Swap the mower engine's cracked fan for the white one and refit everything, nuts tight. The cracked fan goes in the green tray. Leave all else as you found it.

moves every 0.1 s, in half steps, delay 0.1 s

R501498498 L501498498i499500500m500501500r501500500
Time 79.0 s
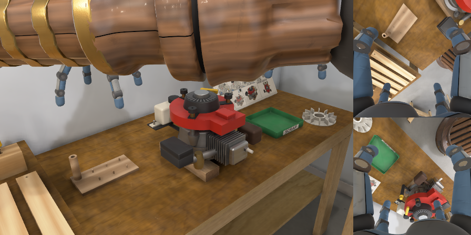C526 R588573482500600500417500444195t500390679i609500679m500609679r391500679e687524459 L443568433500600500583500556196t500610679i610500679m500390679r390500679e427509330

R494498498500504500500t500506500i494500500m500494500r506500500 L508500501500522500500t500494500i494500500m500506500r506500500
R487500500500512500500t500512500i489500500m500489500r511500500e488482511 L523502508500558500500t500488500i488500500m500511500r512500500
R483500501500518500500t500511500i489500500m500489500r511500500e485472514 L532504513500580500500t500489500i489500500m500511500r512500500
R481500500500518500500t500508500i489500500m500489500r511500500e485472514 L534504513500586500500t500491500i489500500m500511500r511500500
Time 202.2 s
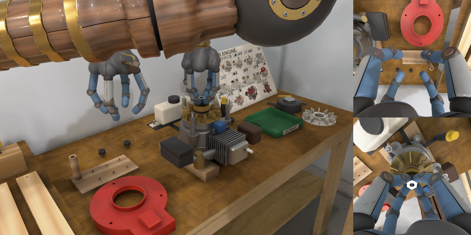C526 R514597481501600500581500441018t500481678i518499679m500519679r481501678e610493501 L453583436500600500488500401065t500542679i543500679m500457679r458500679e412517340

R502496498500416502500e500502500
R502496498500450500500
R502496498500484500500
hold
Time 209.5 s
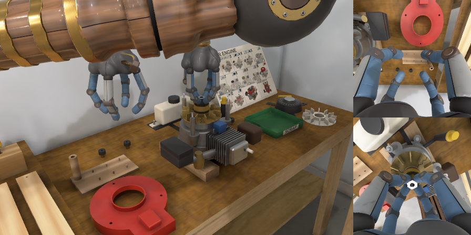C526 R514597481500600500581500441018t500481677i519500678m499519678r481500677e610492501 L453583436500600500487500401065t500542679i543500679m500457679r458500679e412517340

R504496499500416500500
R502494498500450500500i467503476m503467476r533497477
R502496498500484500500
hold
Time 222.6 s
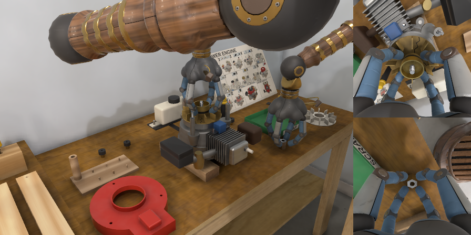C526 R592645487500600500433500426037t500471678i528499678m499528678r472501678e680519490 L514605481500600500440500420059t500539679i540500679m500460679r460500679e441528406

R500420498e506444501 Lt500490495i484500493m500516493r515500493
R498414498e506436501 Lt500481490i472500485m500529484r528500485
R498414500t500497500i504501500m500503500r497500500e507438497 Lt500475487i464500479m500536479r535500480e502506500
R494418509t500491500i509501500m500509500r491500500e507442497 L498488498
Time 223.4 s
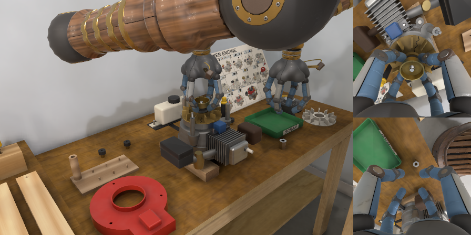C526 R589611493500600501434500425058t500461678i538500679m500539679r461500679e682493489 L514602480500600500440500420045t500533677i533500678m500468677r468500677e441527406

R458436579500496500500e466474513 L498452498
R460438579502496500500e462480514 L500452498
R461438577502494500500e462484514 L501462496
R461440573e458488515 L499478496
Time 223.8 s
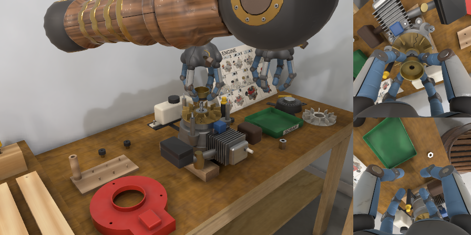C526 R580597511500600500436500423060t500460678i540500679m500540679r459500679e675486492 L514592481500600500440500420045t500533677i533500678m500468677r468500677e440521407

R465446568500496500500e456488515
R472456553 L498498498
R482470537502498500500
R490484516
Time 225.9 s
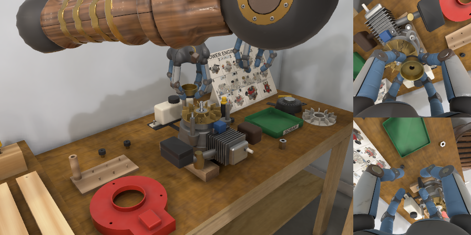C526 R565584523500600500439500421060t500460678i540500679m500540679r459500679e663483496 L500588471500600500440500420045t500532677i533500677m500468677r468500677e431519396

R412508423e422510520 L418490437e457496417
R412508423e416512518 L418490437e459494415
R412508423e413514516 L420492437e464494414
R412506423e407516512 L420490437
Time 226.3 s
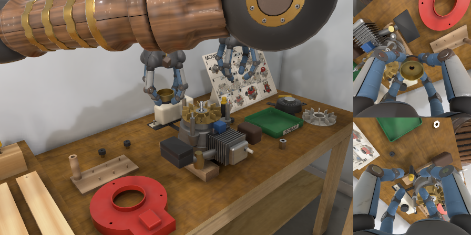C526 R546586507500600500439500421060t500460678i540500679m500540679r459500679e648483499 L482586458500600501440501420045t500532677i533500677m500468677r468500677e420518376

R412508423e408514509 L420490437
R414508424e405516504 L420490437
R416508426e406518500 L425490441
R423506432e411516495 L431492448
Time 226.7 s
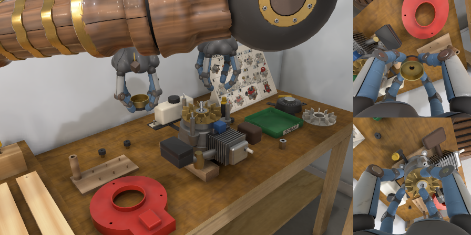C526 R526588491500600500439500421060t500460678i540500679m500540679r459500679e627485501 L463584444500600501440501420045t500532677i533500677m500468677r468500677e414516355

R442506446 L449494460
R461504463 L467494472
R483500482 L487494487
hold
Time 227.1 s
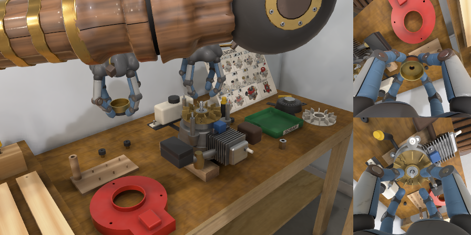C526 R513590480500600500439500420060t500460678i540500679m500540679r459500679e612488500 L452583436500600500440501420045t500532677i533500677m500468677r468500677e412516341

R504498501
hold
hold
hold
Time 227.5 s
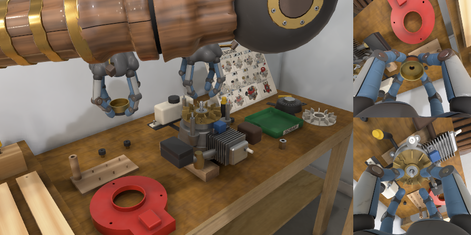C526 R513590480500600500439500421060t500460678i540500679m500540679r459500679e611488500 L452583436500600500440500420045t500532677i533500677m500468677r468500677e412515340

R504498499
L506496499
hold
hold
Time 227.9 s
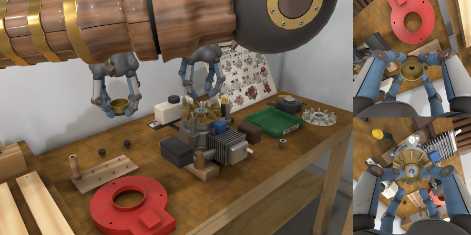C526 R514590480500600500439500420060t500460678i540500679m500540679r459500679e612488500 L453583436500600500440500420045t500532677i533500677m500468677r468500677e412515340

hold
hold
R504516499
R504536499e489522502
R504548501e487526501 L502498500
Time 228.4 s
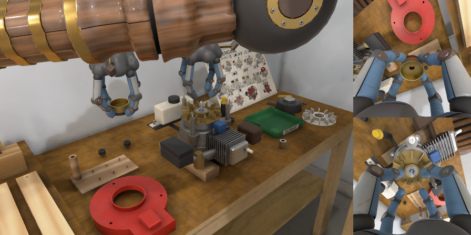C526 R514591480500600500439500421060t500460678i540500679m500540679r459500679e612489500 L453583436500600500440500420045t500532677i533500677m500468677r468500677e412515340

R504550501
R502544498
R502536498 Li466501480m500534481r532502482
R504532499
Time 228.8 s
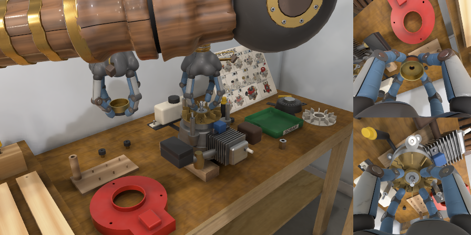C526 R514602481500600500439500421060t500460678i540500679m500540679r459500679e610495501 L452583436500600500440500420045t500532677i533500677m500468677r468500677e412515340

R504528499t500502500i498500500m500497500r503500500
R502518498t500507500i492500500m500492500r508500500
R502508498t500511500i488500500m500488500r512500500
Rt500505501i495500500m500496500r505500500
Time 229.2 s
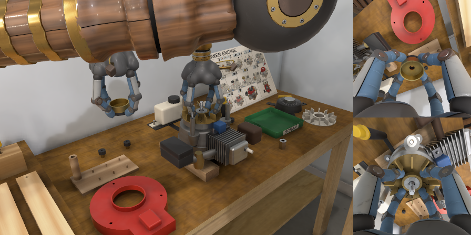C526 R514608480500600500439500420055t500463678i538500679m500537679r462500679e609499501 L452583436500600500440500420045t500533677i533500677m500468677r468501677e412515340

Rt500508496i486500494m500486494r514500494
Rt500518490i473500485m500473485r527500485
R502498500t500525485i464500477m500463477r536499477
R502488500i465500479r534500479e496492499
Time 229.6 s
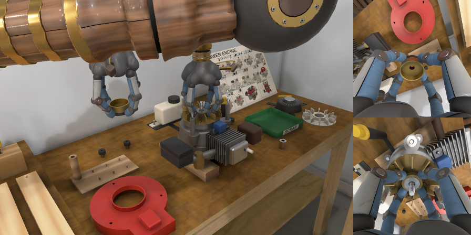C526 R514608480500600500439500420044t500468678i532500678m500532678r468500678e609499501 L452583436500600500440500420045t500533677i533500677m500468677r468501677e412515340

R502476498t500523487m500465479e498486500
R502464498e500478498
R504458499m501465479
R504446499
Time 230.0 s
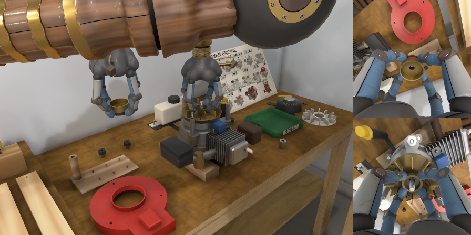C526 R514604481500600500439500421043t500469678i532500678m500532678r469500678e609496501 L452583436500600500440500420045t500533677i533500677m500468677r468501677e412515340

R502438498
R502448498
R502458498e498478498
R504476499
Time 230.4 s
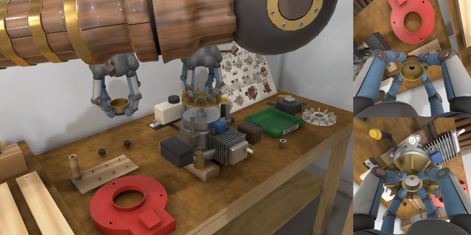C526 R514592480500600500439500421043t500469678i532500678m500532678r469500678e612490501 L453583436500600500440500420045t500533677i533500677m500468677r468501677e412515340

hold
hold
R502498500
hold
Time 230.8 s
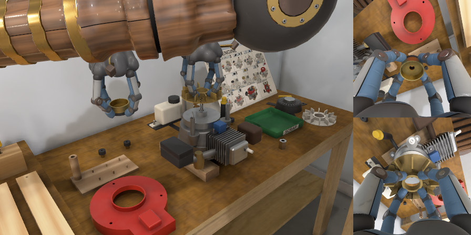C526 R514589480500600500439500420043t500469678i532500678m500532678r469500678e612487500 L452583436500600500440500420045t500533677i533500677m500468677r468501677e412515340

hold
R521492509
R542488524
R567492541e566490506
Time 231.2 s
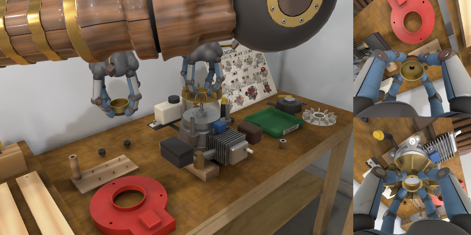C526 R515589481500600500439500420043t500469678i532500678m500532678r469500678e613487501 L452583436500600500440500420045t500533677i533500677m500468677r468501677e412515340

R587496554500502500500e581492505
R598498558e594494502
R599500561500502500500e593496498
R597504560500504500500e587502495
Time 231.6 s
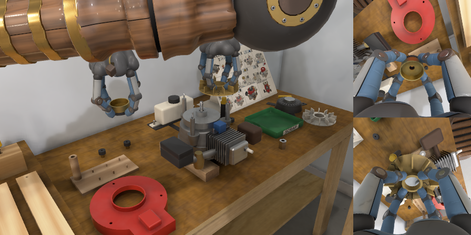C526 R533588492500600500439500421043t500469678i532500678m500532678r469500678e632485501 L453583436500600500440500420045t500533677i533500677m500468677r468501677e412515340

R596508558e584506492
R596522558500502498500e576512490
R594536557500502498500e572522489
R586550554500502500500e564530489
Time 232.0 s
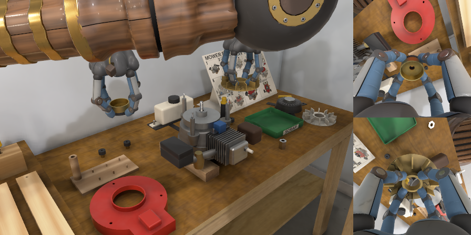C526 R554591505500600500437500422043t500469678i532500678m500532678r469500678e652485499 L453583436500600500440500420045t500533677i533500677m500468677r468501677e412515340

R581560549500502500500e551534491
R578566548e545538491
R576570545502504500500e541542491
R576570545e541544489
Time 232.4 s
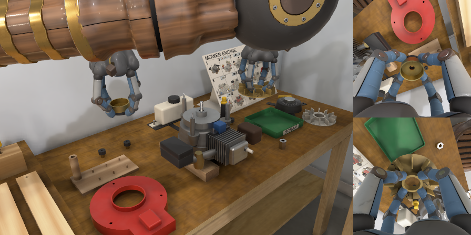C526 R572604517500600499436499423043t500469678i532500678m500532678r469500678e666492496 L453583436500600500440500420045t500533677i533500677m500468677r468501677e412515340

R576568545e535546489
R573566543500502498500e526542491
R567562539500504498500e524538491
R552548532e518530492
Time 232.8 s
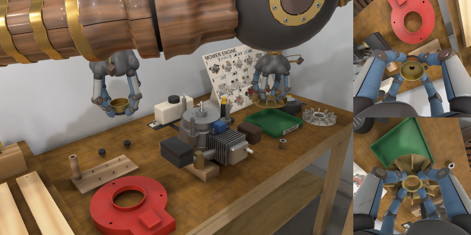C526 R589620527500600499435499424043t500469678i532500678m500532678r469500678e675501493 L453583436500600500440500420045t500533677i533500677m500468677r468501677e412515340

R537530520
R519514508i466499479m502465479r533499480
hold
hold
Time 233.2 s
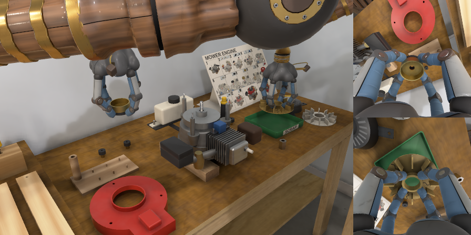C526 R598628532500600499434499425043t500469678i532500678m500532678r469500678e679506491 L453583436500600500440500420045t500533677i533500677m500468677r468501677e412515340

R498496498502500500500
hold
R500502500
R499522504
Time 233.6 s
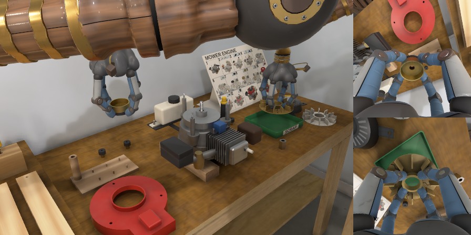C526 R597628532500600500434500425043t500468678i532500678m500531678r469500678e679506491 L453583436500600500440500420045t500533677i533500677m500468677r468501677e412515340

R497542505
R497550505
R497548503e478536507
R498546502e480530506
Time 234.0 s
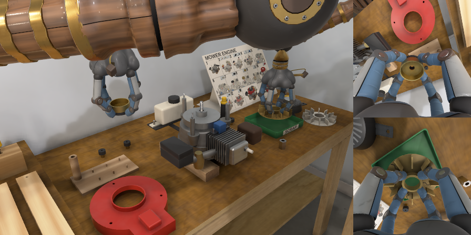C526 R597636534500600500434500425043t500468678i532500678m500531678r469500678e677512492 L453583436500600500440500420045t500533677i533500677m500468677r468501677e412515340

R498542500e485532503
R500538498e487530501
R501534496e487528501
R500520498e489516502
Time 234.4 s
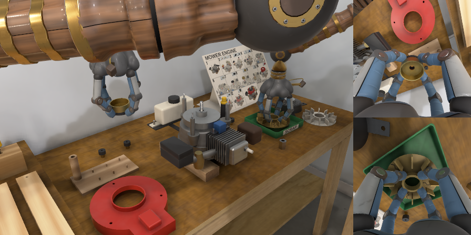C526 R596647534500600500434500425043t500468678i532500678m500531678r469500678e674519493 L453583436500600500440500420045t500533677i533500677m500468677r468501677e412515340

hold
hold
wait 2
R500496498t500518491i473500486m502473486r526499487
R500494498t500506497i490500496m501490496r509500496
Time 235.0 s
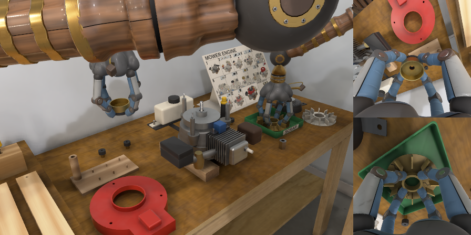C526 R596649534500600500434500425043t500468678i532500678m500531678r469500678e673520493 L453583436500600500440500420045t500533677i533500677m500468677r468501677e412515340

Rt500499500i501500500m500501500r499500500
Rt500499500r499500500
Rt500499500i501500500m500501500r499500500
R500494498t500498499i501500499m500501499r498500499
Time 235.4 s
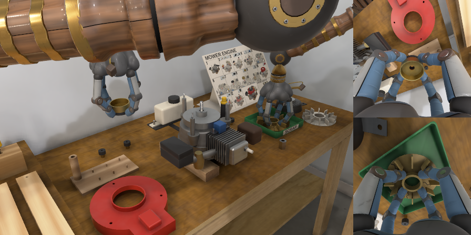C526 R596649534500600500434500425048t500466678i534500678m500534678r467500678e673520493 L453583436500600500440500420045t500533677i533500677m500468677r468501677e412515340

R500474498t500496500i504500500m500505500r495500500
R502448498t500495500i505500500m500506500r493500500
R508428500500504500500t500496501r495500501
R518424502500510500500e522450495
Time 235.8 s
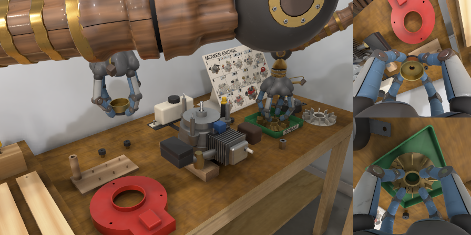C526 R597641534500600500434500425057t500461678i538500678m500538678r461500678e675517493 L453583437500600500440500420045t500533677i533500677m500468677r468501677e412515340

R552440507500526500500e534458487
R585466513498542500500e557476472
R607488515498552502500e563494465
R613500519500558502500e561500464
